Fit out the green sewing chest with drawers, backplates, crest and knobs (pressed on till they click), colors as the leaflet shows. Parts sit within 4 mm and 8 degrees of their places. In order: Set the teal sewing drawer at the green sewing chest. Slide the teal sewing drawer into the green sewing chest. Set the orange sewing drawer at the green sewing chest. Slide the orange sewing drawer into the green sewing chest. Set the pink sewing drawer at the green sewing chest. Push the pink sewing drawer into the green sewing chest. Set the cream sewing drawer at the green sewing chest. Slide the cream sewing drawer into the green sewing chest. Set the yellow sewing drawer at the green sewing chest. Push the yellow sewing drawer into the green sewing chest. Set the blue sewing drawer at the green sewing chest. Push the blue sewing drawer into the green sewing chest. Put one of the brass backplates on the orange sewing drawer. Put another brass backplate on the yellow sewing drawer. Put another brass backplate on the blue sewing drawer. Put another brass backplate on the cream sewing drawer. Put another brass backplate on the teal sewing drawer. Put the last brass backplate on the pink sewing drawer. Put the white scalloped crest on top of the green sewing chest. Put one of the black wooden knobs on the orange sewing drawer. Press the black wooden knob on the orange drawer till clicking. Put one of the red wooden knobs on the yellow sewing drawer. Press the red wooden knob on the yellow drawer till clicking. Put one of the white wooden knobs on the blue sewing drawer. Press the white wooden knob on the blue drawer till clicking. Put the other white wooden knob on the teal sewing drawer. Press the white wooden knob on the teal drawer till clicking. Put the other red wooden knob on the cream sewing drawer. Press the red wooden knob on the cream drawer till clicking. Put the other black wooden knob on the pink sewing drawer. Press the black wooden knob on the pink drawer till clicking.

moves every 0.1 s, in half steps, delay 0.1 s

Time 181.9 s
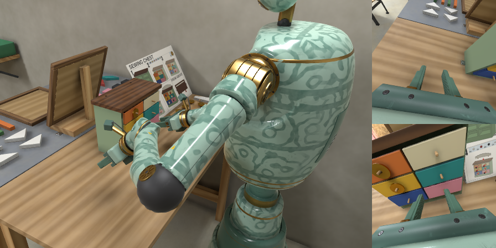C529 R481655524421546540548506588050e588642534 L444652445437571531544500590041e495600359

R549520594479504468500
R551520595479504468500
R551520595479504468500
R551518595480506466500
R551516595480506466500
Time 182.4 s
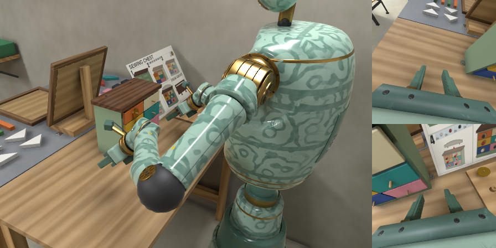C529 R495661549439573531553508585050e596639547 L444652445437571531544500590041e495600359

R551514595479504468500
R551514595479504468500
R551514595480506466500
R551512595481506467500e493472544
R551508593481504469500e491470543
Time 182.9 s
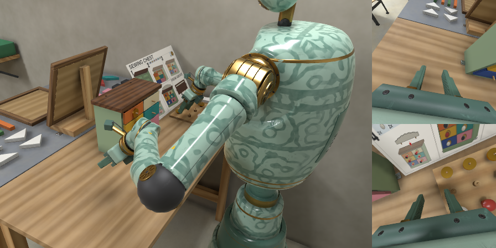C529 R508665574465592518558507581050e598632560 L444652445437571531544500590041e495600359

R554508592479504468500e489466547
R555506594481506467500e482462547
R556504592481506467500e477460544
R554502590483506469500e472460538
R551500585485506469500
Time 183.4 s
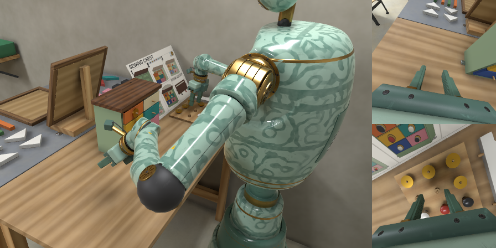C529 R523667598494600501564503577050e593622572 L444652445437571531544500590041e495600359

R541498566488504474500
R531496549490504481500
R519498525494502490500
hold
R502500500
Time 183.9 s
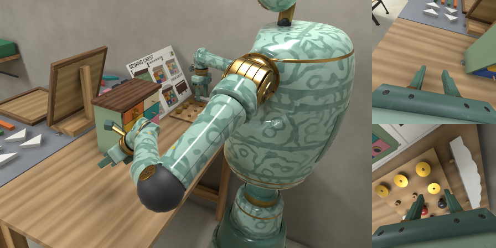C529 R530666609508599492566501575050e588616576 L444652446437571531544500590041e495600359

hold
hold
hold
hold
hold
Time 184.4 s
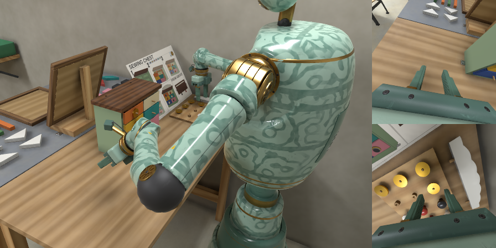C529 R530666609508599493566500575050e588616576 L444652445437571531544500590041e495600359

hold
hold
hold
hold
hold
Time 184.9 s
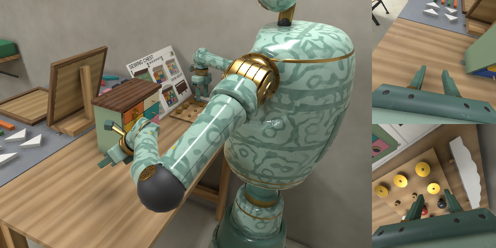C529 R530666609508599493566500575050e588616576 L444652445437571531544500590041e495600359

hold
hold
hold
hold
hold
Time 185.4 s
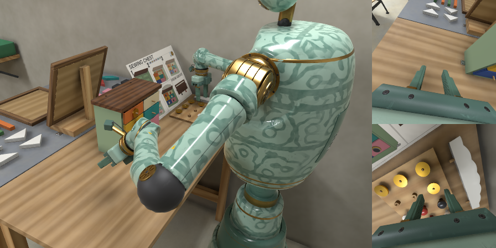C529 R530666609508599493566500575050e588616576 L444652445437571531544500590041e495600359

hold
hold
hold
hold
hold
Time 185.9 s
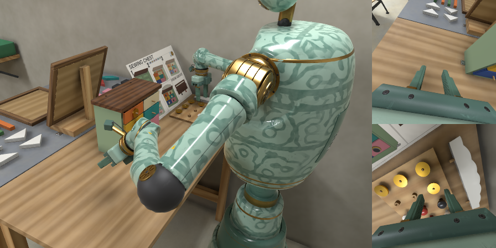C529 R530666609508599493566500575050e588616576 L444652445437571531544500590041e495600359

R500518500502500500500
R500536500
R500540500
R500532500
R500518498
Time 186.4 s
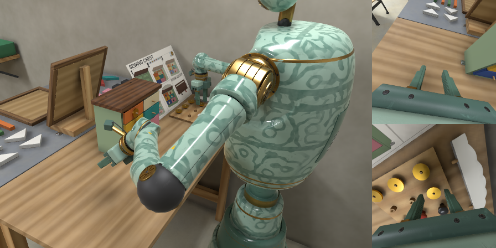C529 R529674609508599493566500575050e587618575 L444652446437571531544500590041e495600359

R500506498
hold
hold
R500500500500502500460
R500500500500502500460
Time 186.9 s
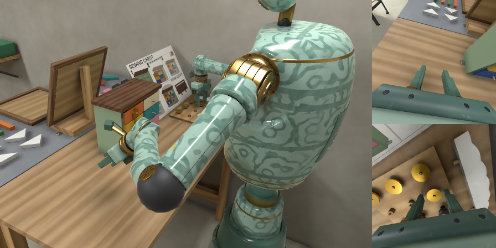C529 R529675609507600494566500575036e587618574 L444652445437571531544500590041e495600359

R500498500500500500464
hold
hold
hold
hold
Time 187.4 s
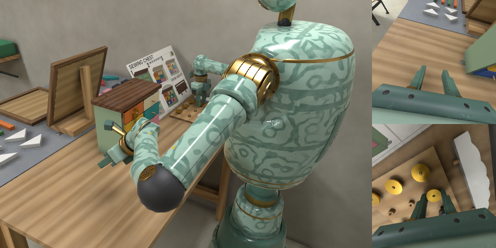C529 R529675609508600494566500575034e587618574 L444652445437571531544500590041e495600359

hold
Re506492510
Re508484516
R500496500
R500486500e507488512
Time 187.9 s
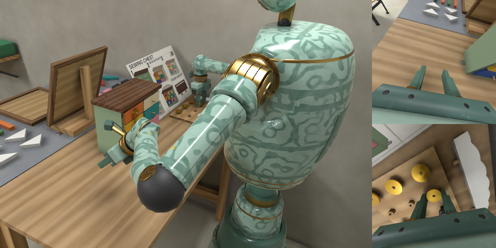C529 R529675609508600494566500575034e588616576 L444652446437571531544500590041e495600359

R498474493501500502500
R487458476505498512500
R477456453510496519500
R465464432514496526500
R457476415518496529500
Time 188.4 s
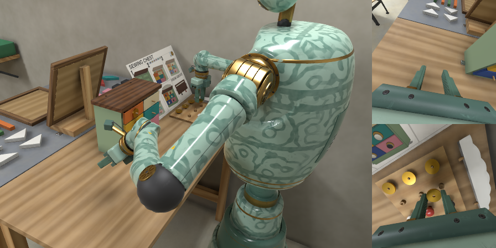C529 R524665600495600502564502577034e596617578 L444652445437571531544500590041e495600359

R453486408519496531500e530536470
R451492406519494531500e520540462
R451494406519494531500e513542456
R450496403520494534500
R448498401520494534500
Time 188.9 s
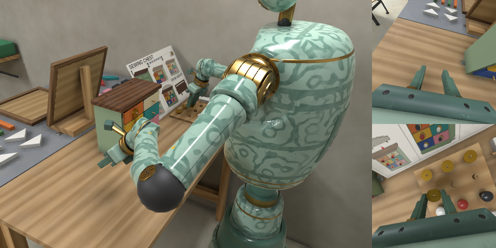C529 R512663576466592519559505580034e601627568 L444652445437571531544500590041e495600359

R448498403521494532500
R449500405521496532500
R448502403521496532500
R448500401521494532500
R448500401521494532500
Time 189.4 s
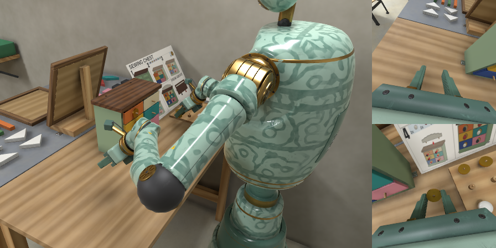C529 R497663550441574533554506584034e597636553 L444652445437571531544500590041e495600359

R448502403523494532500
R447502405523494532500
R448502403523494532500
R447504405521494532500
R445504406521494532500
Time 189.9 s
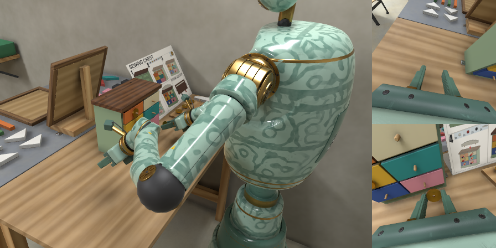C529 R483663524422546542549504587034e589642537 L444652445437571531544500590041e495600359

R442504408521494532500
R442504409521494532500
R440504419521494530500
R441502438519496525500
R452502461512496519500
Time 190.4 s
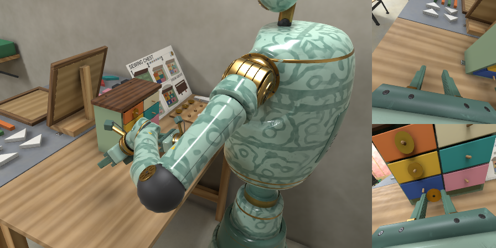C529 R467664502412515544545500589033e573640520 L444652445437571531544500590041e495600359

R473502485506498510500
hold
hold
R501502502
hold
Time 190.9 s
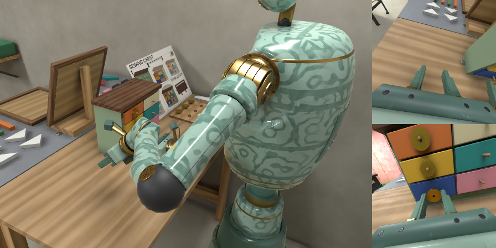C529 R464664500411510544544500590033e569638517 L444652445437571531544500590041e495600359

hold
hold
hold
hold
hold
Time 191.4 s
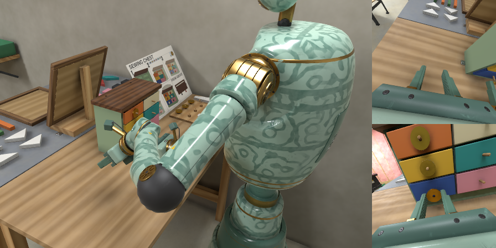C529 R464664500411510544544500590033e569638517 L444652445437571531544500590041e495600359

hold
hold
Re494498507
Re486494513
Re484492515
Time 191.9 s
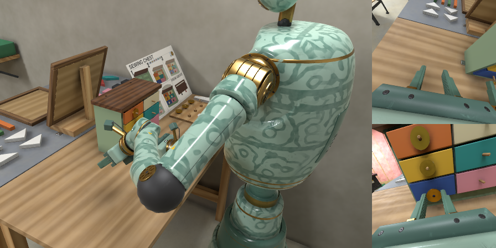C529 R464664500411510544544500590033e568637518 L444652445437571531544500590041e495600359

R495500503
R491498504500502500500
R491498504
R493498502
R495500503
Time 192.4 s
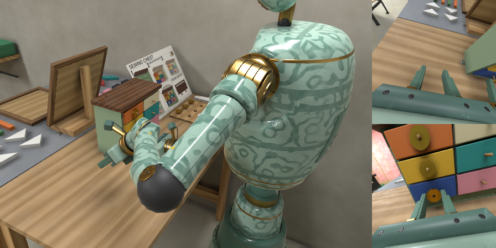C529 R462664501411510545545500589033e565636519 L444652445437571531544500590041e495600359

R495500505
R495500505
R493498504
hold
hold
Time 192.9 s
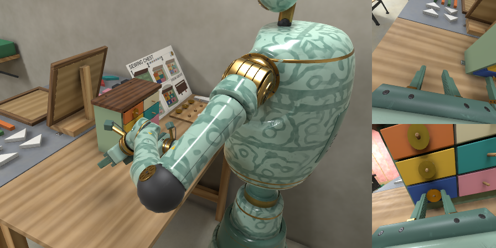C529 R460664502411510545545500589033e564635519 L444652445437571531544500590041e495600359

hold
R498500501
R493500504
R490500506
R493500504
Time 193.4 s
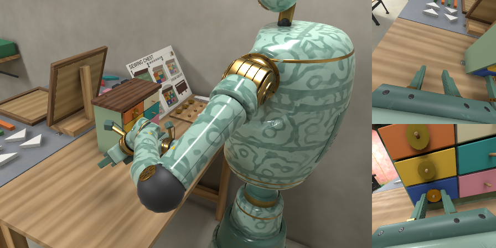C529 R459664502411510544545500589033e563635519 L444652445437571531544500590041e495600359

hold
R498498501500502500516
hold
hold
hold
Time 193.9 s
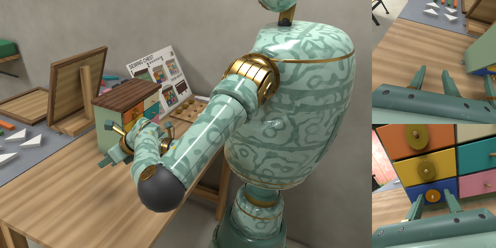C529 R459664502411510545545500589049e563635518 L444652445437571531544500590041e495600359

hold
hold
hold
R518500492499500498500
R539502485495502495500
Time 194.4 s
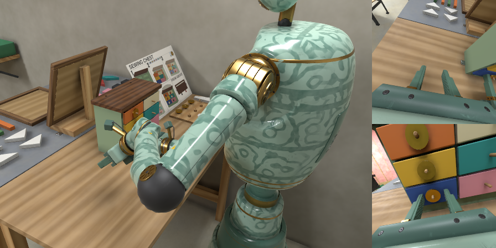C529 R460664502411511545545500589049e564635519 L444652445437571531544500590041e495600359

R544504490489504487500
R537506501481508479500
R532508514476510473500e526512511
R533508525476510471500
R535508535476510471500
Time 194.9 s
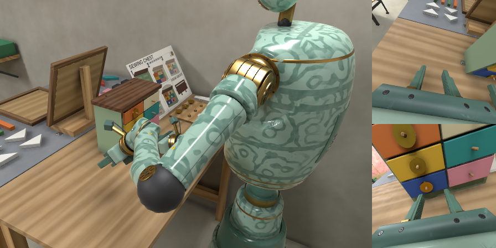C529 R470666503419535546551506586049e573640521 L444652445437571531544500590041e495600359

R537506544476510471500
R536506554476510471500
R535506560476510473500
R535506568476510473500
R536504573476510471500
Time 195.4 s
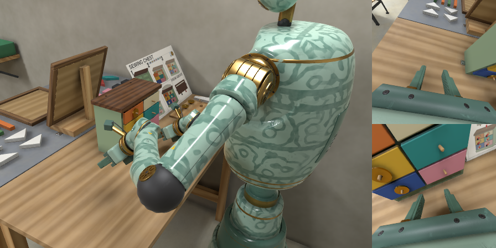C529 R480668518435564541560510579049e581642526 L444652445437571531544500590041e495600359

R536502579476510471500
R535502583476510471500
R534502589476510471500
R531500590476510471500
R531498592476510471500
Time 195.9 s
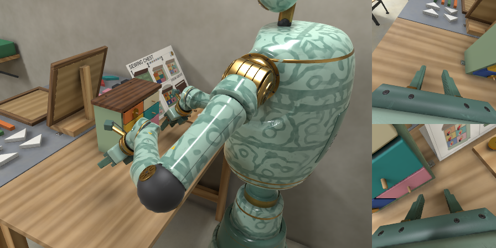C529 R489669540457586529569511571049e582642531 L444652445437571531544500590041e495600359

R530498594476510471500
R528498594476510471500
R526496595476510471500
R524494595477510470500
R521494592478510472500
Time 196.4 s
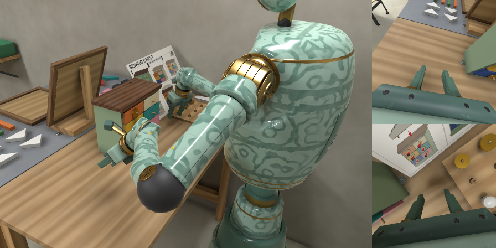C529 R496668565483598510577507563049e572636538 L444652445437571531544500590041e495600359

R519492591478510472500
R518492587478510472500
R511492571483508477500
R508492549487506485500
R506494524
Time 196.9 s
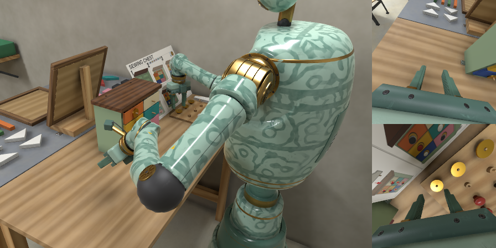C529 R500667585505600492583501556049e558623551 L444652446437571531544500590041e495600359

R502496509499502498500
hold
hold
hold
hold
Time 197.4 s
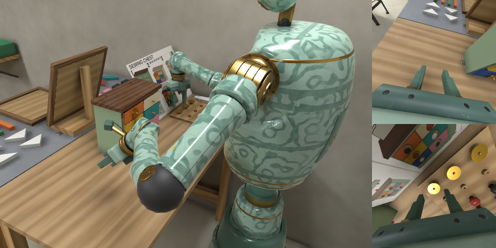C529 R500666586506599491583500556049e558621552 L444652445437571531544500590041e495600359

hold
hold
hold
R502518499
R502536499
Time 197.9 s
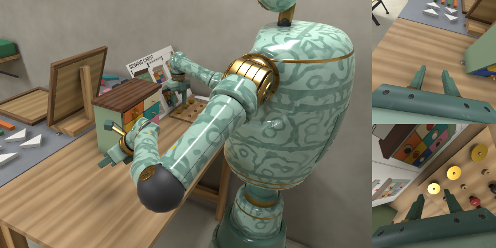C529 R500668586506599491583500556049e558622552 L444652445437571531544500590041e495600359

R502542500
R502534500
R502520500501500502500
hold
hold
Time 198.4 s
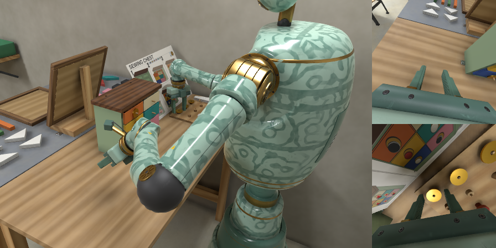C529 R501675586505600492583500556049e560622553 L444652445437571531544500590041e495600359

hold
R500500500500500500460
R500498500500500500460
R500498498500500500465
hold
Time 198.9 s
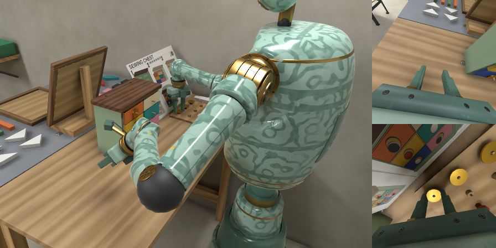C529 R500675586505600492583500556032e560622553 L444652445437571531544500590041e495600359

hold
hold
R502498500
R502488500
R500480500
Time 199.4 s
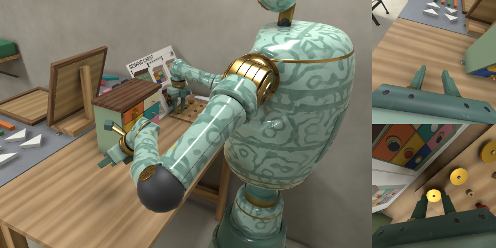C529 R501674586505600492583500556032e560623553 L444652445437571531544500590041e495600359

R497476497506496508500
R495474495512494517500
R495474488517492525500
R490472481520490528500
R489472470523488530500
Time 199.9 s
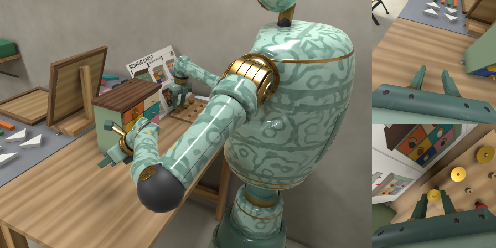C529 R499667584489599504579506561032e568630549 L444652446437571531544500590041e495600359

R487470462523488530500
R487470452523488530500e550534471
R487468445523490530500
R486466441523490530500
R483466436523490530500
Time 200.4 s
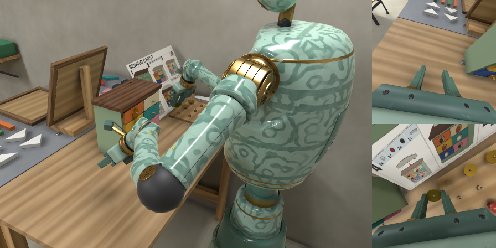C529 R495659571461589523570512570032e581638542 L444652445437571531544500590041e495600359

R482466432523490530500
R483464428523490530500
R483464428524490529500
R479464425523490530500e526510478
R479466425525492531500
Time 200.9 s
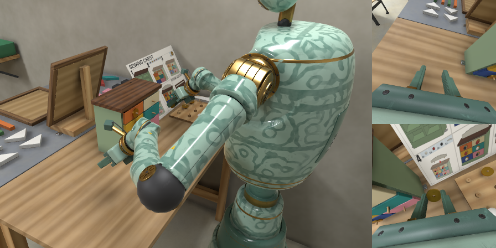C529 R490649552437569536560513579032e591642537 L444652445437571531544500590041e495600359

R479466427525492531500
R477466433526492529500
R477468437526490529500
R476470440526490529500
R475472451526490529500
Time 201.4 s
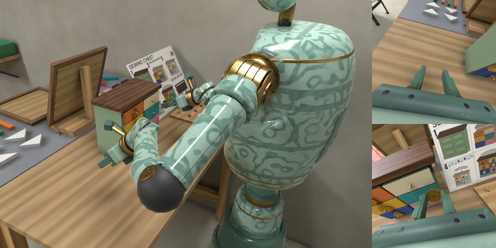C529 R484641534420540544551508586032e592643535 L444652445437571531544500590041e495600359

R475476461526492529500
R475480475526492529500
R479484486521492524500
R483490494517494516500
hold
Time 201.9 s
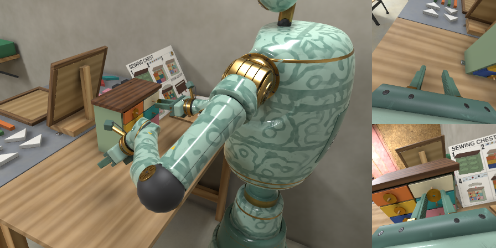C529 R478636528411512544544500590032e590642538 L444652446437571531544500590041e495600359

hold
R500500500500500500500
hold
hold
hold
